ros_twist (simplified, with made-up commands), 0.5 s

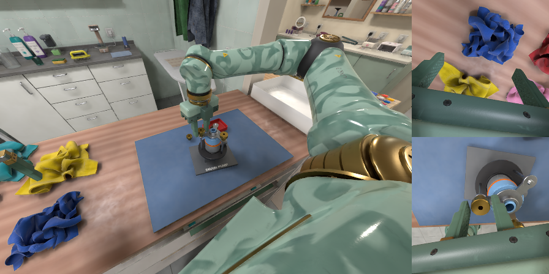R 416 -263 181, 0 0 -100, -4 -100 0, 35. L 525 222 206, 0 0 -100, 0 100 0, 110. Base. Head -40 46. Camera 134 -52 511, 54 -44 -72, -64 -77 0

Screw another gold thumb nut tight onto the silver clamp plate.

right_twist: {linear: {x: -0.001, y: -0.001, z: 0.001}, angular: {x: 0.00, y: 0.00, z: 2.07}}
right_gripper: {position: 0.035}
left_twist: {linear: {x: 0.000, y: 0.000, z: 0.000}, angular: {x: 0.00, y: 0.00, z: 0.00}}
left_gripper: {position: 0.110}
cmd_vel: {linear: {x: 0.000, y: 0.000}, angular: {z: 0.000}}
head: {pan: 0.00, tilt: 0.00}
